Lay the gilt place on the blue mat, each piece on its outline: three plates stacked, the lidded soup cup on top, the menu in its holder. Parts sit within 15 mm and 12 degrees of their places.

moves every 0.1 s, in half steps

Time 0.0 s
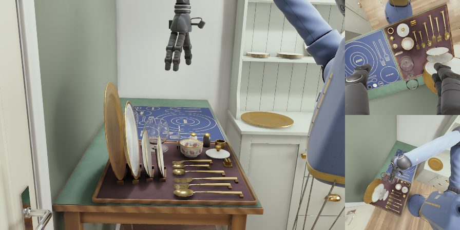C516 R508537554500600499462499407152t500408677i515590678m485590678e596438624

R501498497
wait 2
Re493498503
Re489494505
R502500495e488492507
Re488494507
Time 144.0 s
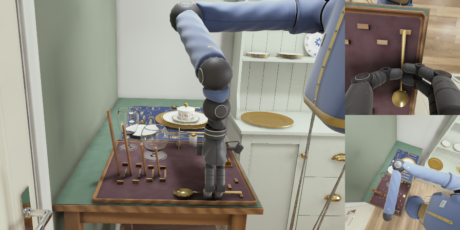C516 R531623464500600500502500400000t500488659i515509660m485508660e513497561

R501500497
Rt500504498m500497499
hold
R502500499t500505497i500496498m500497498
hold
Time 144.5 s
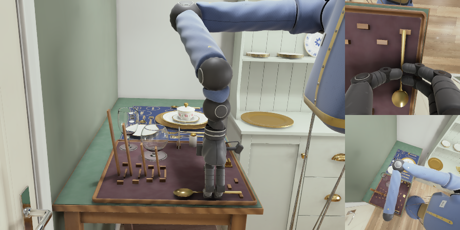C516 R531623464500600500502500400000t500488659i515508660m485508660e513497561

hold
R502488499t500506496i500494497m500496497
R502476499e499482503
R502462499t500507496m500495497e497470503
R504454498e499468507
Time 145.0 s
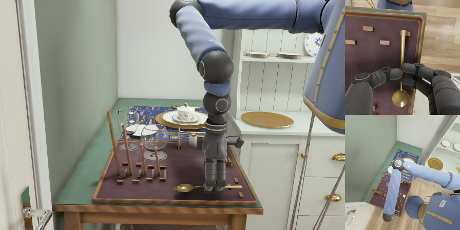C516 R531617464500600500502500400000t500488659i515508660m485508660e513493561

R501456497t500508495i500493496m500494496e500462504
R502470499e501460497
R501480497t500509494m500493496
hold
Rt500510494i500492496
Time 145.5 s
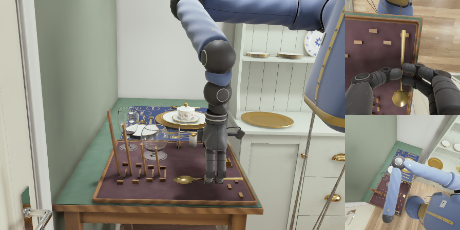C516 R531612464500600501502501400000t500488659i515508660m485508660e513485561

R502498499
Rt500511493i500491495m500492495
hold
R502494499
R502476499t500512492i500490494m500491494
R502454506
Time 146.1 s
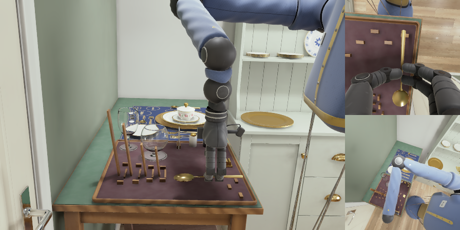C516 R531608464500600500502500400000t500488659i515508660m485508660e513484561

R500428522
R498414542e505438559
R498418564e508440581
R498432583500500500500e513442594
R497452597e521422593
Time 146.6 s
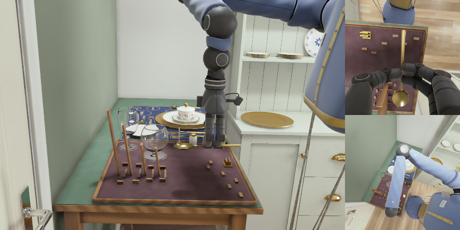C516 R530589480500600499502499400000t500488659i515508660m485508660e515469577

R495468604e525430602
R494478606e526460610
R495490608499502498500e529486618
R495496608
R497500607
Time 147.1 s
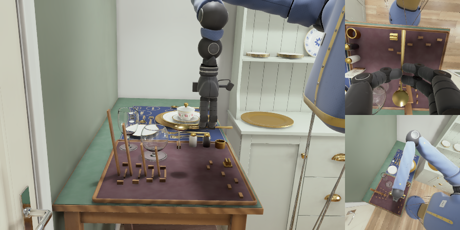C516 R529586510500600498501498400000t500488659i515508660m485508660e524458607

R497502607e541502609
R496502606e546498606
R496502606e551502609
R496500606e557504613
R497500607500500500500e565506605
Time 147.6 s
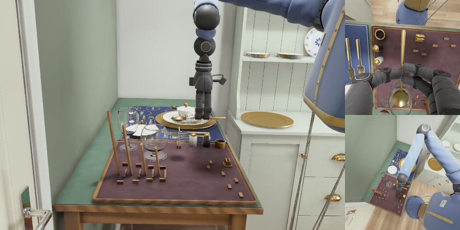C516 R528587540500600498501498400000t500488659i515508660m485508660e537459636

R497502607e570508607
R496502606e572510600
R496500606e576508594
R496500606e580508590
R496500606e583512587
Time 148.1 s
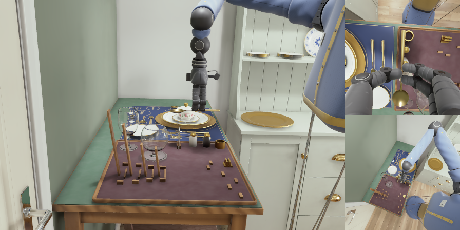C516 R527588570500600498501498400000t500488659i515508660m485508660e558460663

R496500606500500500500e588512583
R496502606e587512574
R494502606e587512570
R496500606e583514561
R496500606e585518558
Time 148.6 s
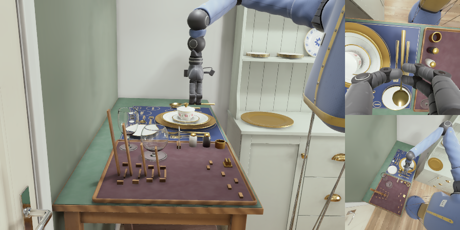C516 R526589600500600497501497400000t500488659i515508660m485508660e582463682

R495500608e585516554
R496502606500500500500e578516543
R494500606e578522542
R495500604e572532537
R496500606e568530533
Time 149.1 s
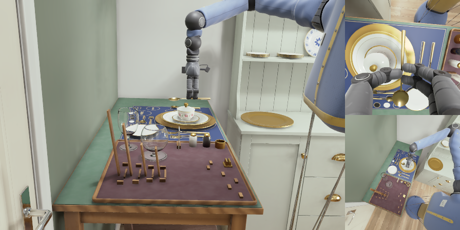C516 R525590630501600496501496400000t500488659i515508660m485508660e604469694

R496500606e563522528
R496500606e554516521
R496500606e548514517
R494502606501500502500e545512514
R494504606
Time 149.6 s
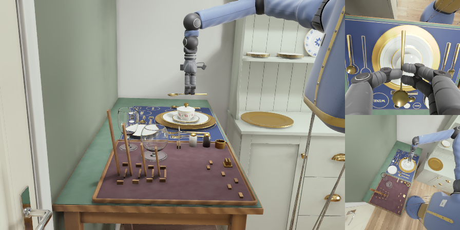C516 R523591660500600495501495400000t500488659i515508660m485508660e619473699

R496508606
R495516604502502499500
R495524599e508510503
R495538593e501512502
R494552585501500502500e496518502
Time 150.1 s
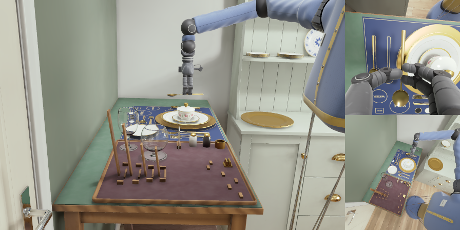C516 R522599688501600495500495400000t500488659i515508660m485508660e624477701

R497570571e487524499
R498584553
R500584530
R498572512e480544498
R501550497e492542501
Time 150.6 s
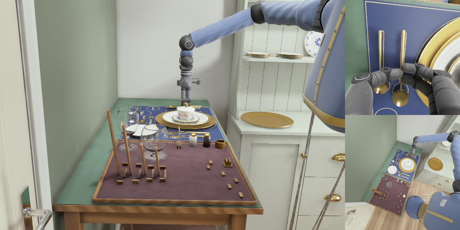C516 R522620699501600495500495400000t500488659i515508660m485508660e619485700

R505528496e496530500
R502510495
hold
hold
hold
hold
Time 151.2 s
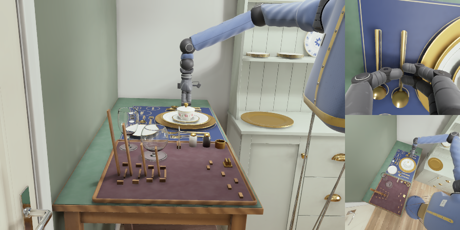C516 R522623699500600495500495400000t500488659i515508660m485508660e620488701

R501496497
Rt500506496i500495497m500495497
Rt500500499i500499500m500499500
R501496497500502500500t500498500i500502500m500502500
Rt500497500i500503500m500503500
R501486497t500496500i500505500m500505500
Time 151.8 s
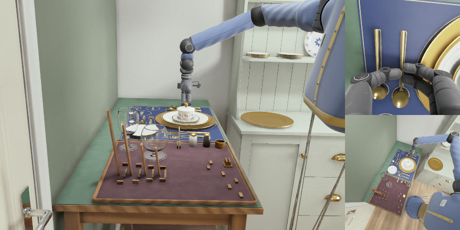C516 R522623699500600495500495400001t500486659i515510660m485510660e620488701

R501472497500498500500t500491500i500511500m500510500
R504456494i500510500m500510500
R505438487
R505438481
R507454475
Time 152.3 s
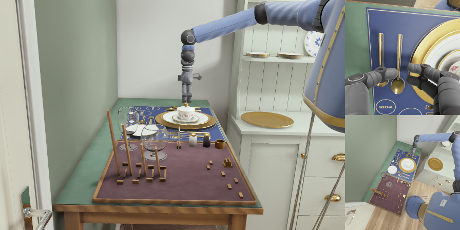C516 R522610696500600495500495400020t500478659i515520660m485520660e624485702

R508476477
hold
R502496495
hold
hold
hold
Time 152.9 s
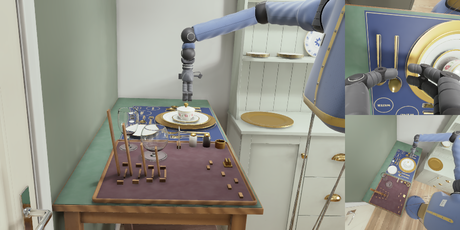C516 R523609694500600495500495400020t500478659i515520660m485520660e625485702

hold
R503494497
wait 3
Rt500498503i500503503m500503503
Rt500486512i500517513m500518513
Rt500461520i500543520m500543520
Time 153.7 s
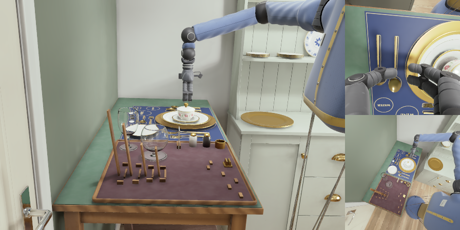C516 R523608694500600495500495400027t500474663i515525664m485524664e625485702

Rt500442516i500557515m500558516
Rt500447507i500552506m500552506
Rt500466498i500531498
Rt500484497i500515497m500515497
Rt500494498
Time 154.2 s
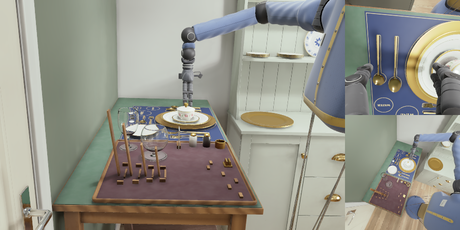C516 R523608694500600495500495400152t500410677i515588679m485588679e625485702

Rt500497499
R502486495t500509500i500492500m500492500
R503466492501500497500t500512500i500488500m500488500e496488500
R507446475t500511500i500489500m500489500e497482499
R510432450t500509499i500490499m500490499e504478498
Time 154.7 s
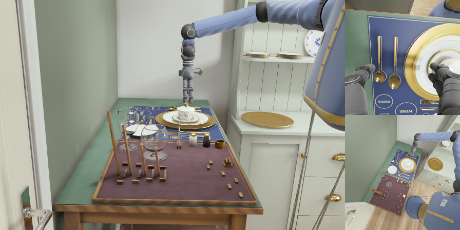C516 R523602692501600495500495400137t500419677i515579678m485579679e626482702

R518438428501498497500t500507499i500489499m500490499
R524450410502498495500t500506500i500489500m500489500
R523468399t500506500i500488500m500489500
R526484394500500496500t500507500i500487500m500488500
R526492394500500494500t500508500i500488500m500488500e474494495
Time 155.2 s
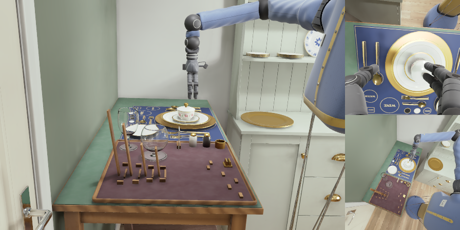C516 R529592669503600497501497400111t500429677i515562678m485563678e626480702

R526500394t500508500i500488500m500488500e466490490
R525504392500500496500t500508500i500488500m500488500
R527506393500500496500t500509500i500488500m500488500
R527506393498500494500t500509500i500488500m500488500
R526508394498500494500t500510500i500495500m500495500e447492483
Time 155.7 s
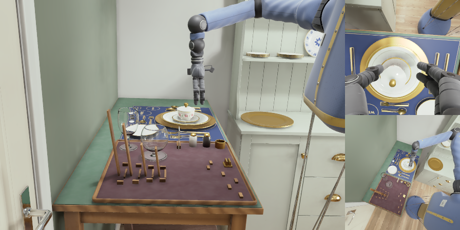C516 R535593641507600498501498400081t500442677i515545678m485546678e614478699

R524508395500500496500t500509500i500495500m500495500e439472478
R526508394500498496500t500511500m500496500e432472472
R526506394t500511500e437488472
R526506394498500496500t500504499i500495499m500495499e432498467
R526508394500500496500t500502500i500499500m500499500e424502462
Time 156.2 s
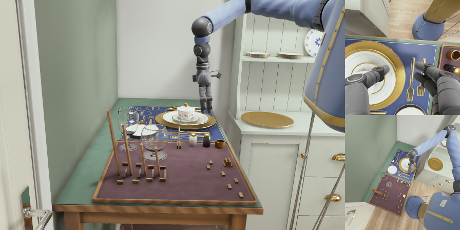C516 R541596612511599499501499400061t500456677i515540678m485540678e594472690

R525508397500500496500t500504500i500498500m500497500e422504458
R526510396500500496500t500510498i500494499m500494499e421506455
R526510394498500496500t500501500i500499500m500499500e420508448
R526512394498500496500t500499500i500502500m500502500e421512446
R525514399498500496500t500497501e424516441
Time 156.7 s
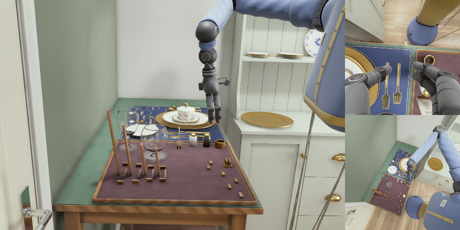C516 R547600584514599500501500400054t500460676i515536677m485537678e570473676

R526522401500500496500e419522436
R523528404e422528432
R519534421499498498500
R515536446
R509528475499500498500
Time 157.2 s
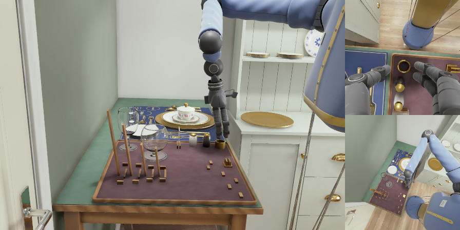C516 R552608562517599501502501400057t500459676i515539678m485539678e549480658

R505512491
hold
hold
hold
hold
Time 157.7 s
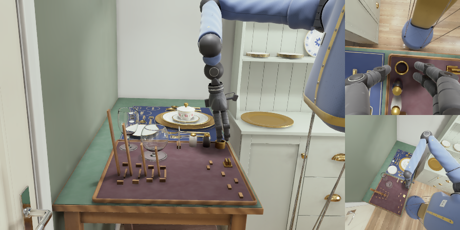C516 R552610561518598501502500400057t500459676i515539678m485539678e548482657

hold
hold
R500498500
hold
hold
hold
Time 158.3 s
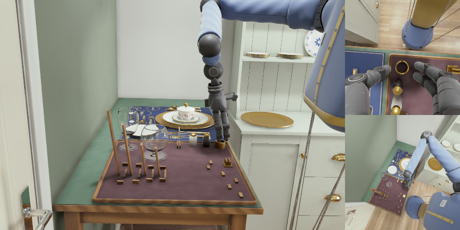C516 R552610562518598501502500400057t500459676i515539678m485539678e549482657

R501520497t500505500i500496500m500495500
R502540499
R503536501498500501500t500505500i500496500
R502522499t500505500i500496500m500495500
R504510498t500505500i500496500m500496500
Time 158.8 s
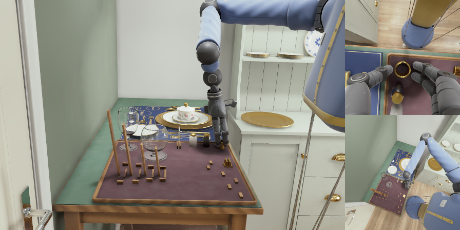C516 R552617562517598500502499400047t500465677i515535678m485534678e549487658

R503502497t500505500i500496500m500496500
Rt500505500i500496500m500496500
Rt500505500i500496500m500496500
Rt500505500i500496500m500496500
Rt500499500i500496500m500501500
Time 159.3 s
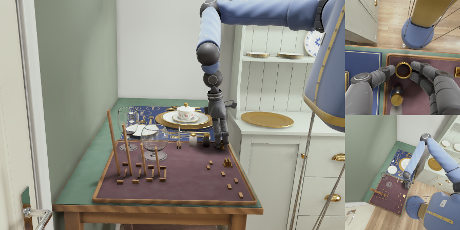C516 R552618562517599500502499400036t500471677i515529678m485529678e549488658

Rt500501500i500501500m500499500
Rt500504499i500499500m500498500
Rt500508498i500497499m500495499
Rt500507498
Ri500496499
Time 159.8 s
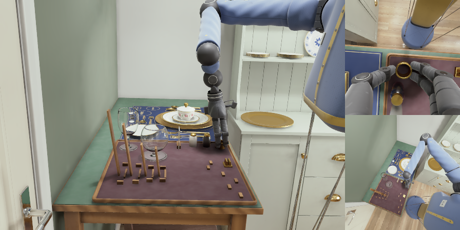C516 R552618562517599500502499400034t500472676i515529678m485529678e549488658

Rm500494498
hold
Ri500495499
R501496497t500506498
R501486497
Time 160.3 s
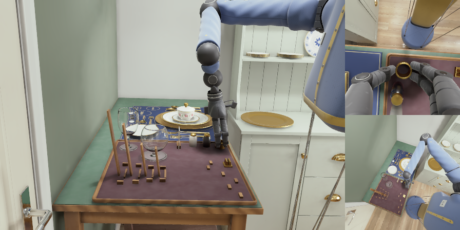C516 R552618562517599500502499400034t500472676i515529678m485529678e549488658

R501474497e505480502
R503460497t500507498e507466506
R503452497m500494499e510464509
R501458497e512476508
R502470499e510482509
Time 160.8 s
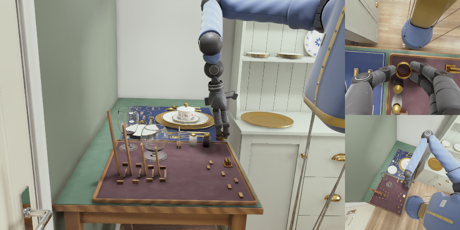C516 R552608562517599500502499400034t500472676i515529678m485529678e550480658

R502482499i500495499e508490508
Re503498503
hold
Rt500508498m500493498
hold
hold
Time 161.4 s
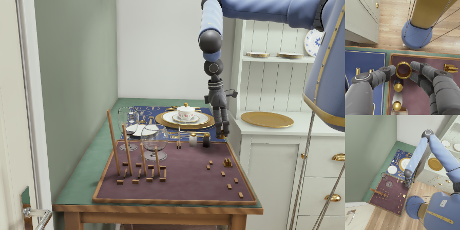C516 R552607562517599500502500400034t500472676i515529678m485529678e550479659

R496478502500494500500
R484458509500486500500
R456452525500476500500
R430458540502468499500e517452510
R415470550502464499500e511430495
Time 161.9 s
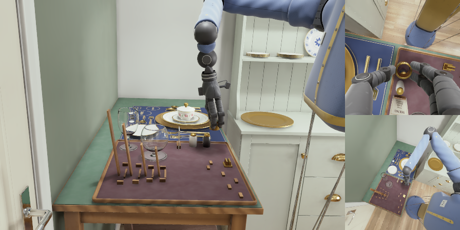C516 R543598568517598503519499402034t500472676i515529678m485529678e553471660

R410484554500462500500e507440491
R407494553501462502500e505466496
R412502554501462502500e500486496
R416506552501462502500e497492493
R416506552501462502500
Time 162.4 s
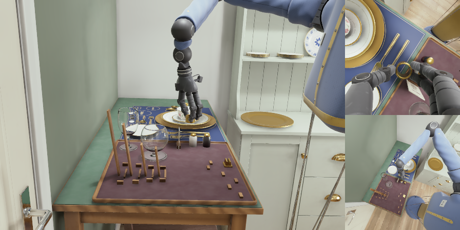C516 R518597584515598508552499415034t500472676i515529678m485529678e553461658

R417508550501462502500
R417508550501462502500
R417510551503462503500
R417508551502462504500
R418508549501460502500
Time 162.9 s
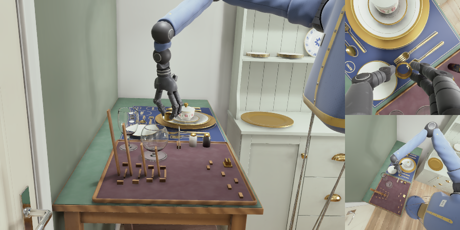C516 R495600599512599513579499438034t500472676i515529678m485529678e551461655

R417510550501460502500
R415512550501462502500
R416512552502462504500
R416514552502462504500
R414518553501462502500e477532481
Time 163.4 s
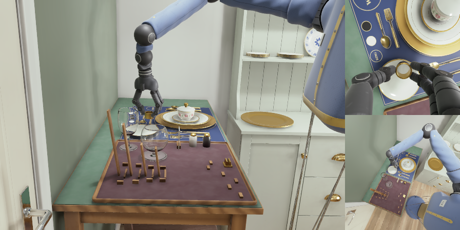C516 R471604614506599516595499470034t500472676i515529678m485529678e546463650

R412526554501462502500e477552486
R417534550502464504500e478564488
R438546539502470504500e480566489
R460550523502476504500e488568496
R482542509e494556500
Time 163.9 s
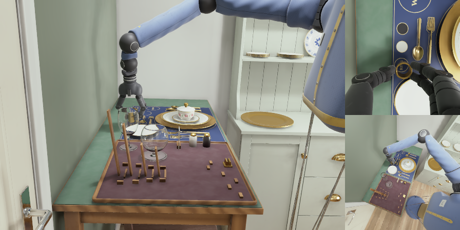C516 R452614627501599517600499500034t500472676i515529678m485529678e541477647

R498528501501496502500
R505512496
hold
hold
hold
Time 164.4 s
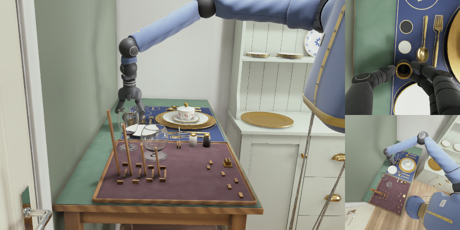C516 R452618627500599517600499502034t500473676i515529678m485528678e540480647

R501500497501502502500t500505499m500495499
Rt500502500i500498500m500498500
R503498497t500499500i500501500m500501500
R504494498t500498500i500503500m500502500
R502478499500502500500t500497500i500504500m500504500
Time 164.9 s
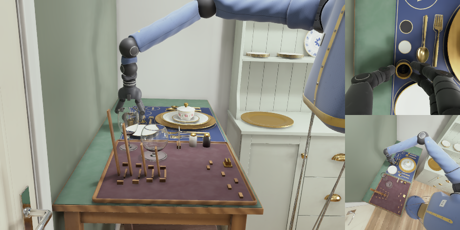C516 R451618627500598517600500501037t500471677i515530678m485530678e541480647

R503456497500504500500t500496500i500505500m500505500
R509430490498516501500t500492500i500506500m500507500
R519412483496528500500i500504500m500504500
R532414472496534500500
R544424460497536499500
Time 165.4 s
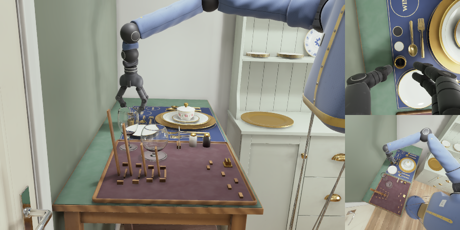C516 R455600624502599514598501483051t500463677i515536678m485536678e545472652

R554444452497536499500e510462504
R560456447496538500500e513458505
R565470443496538500500e516476513
R567482442496536500500e516496517
R567490442496536500500e513486510
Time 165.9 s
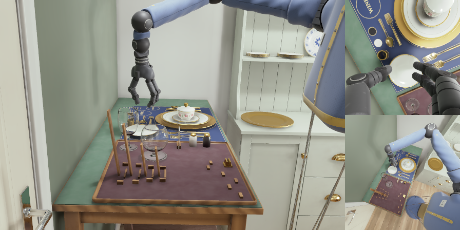C516 R471590610505599510587501450051t500462677i515536678m485536678e551463656

R568494444496536500500e512482508
R569498441496536502500e512498513
R567502442496536502500e511514517
R565504443496536502500
R565504443496536502500
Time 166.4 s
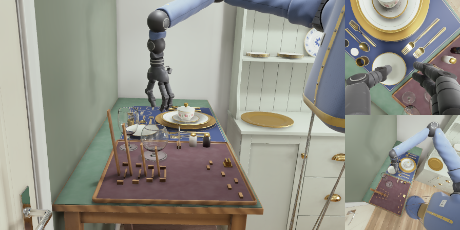C516 R488590595505600505565501424052t500462677i515536678m485536678e555462660

R568506444496536502500
R570508443496536502500
R567506442496536502500e503518507
R568508439499536503500e500514504
R570512439499536503500e496518502
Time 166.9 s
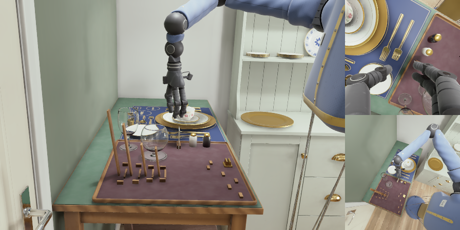C516 R506593579503600502536501407052t500462677i515536678m485536678e556466662

R572516438497536503500e492528497
R570522439497536503500e490530496
R566530445499534503500e483532490
R549534460498526501500
R528530473498518501500
